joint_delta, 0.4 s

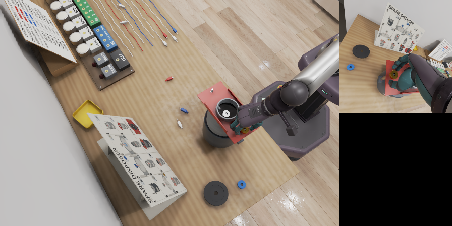R joints -24 23 -17 81 -18 46 42, 635 72 240, 0 0 -100, 92 -39 0, 36, tips 15 21 124, 23 72 125, 6 72 125, -10 41 66, -21 39 59. Torso joints 594. Base. Camera 1023 260 1207, -18 -37 -91, -85 53 -5

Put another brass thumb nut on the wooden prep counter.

R500500500500500500500484t500508500i500491500m500491500r500500500l500500500 B500500500
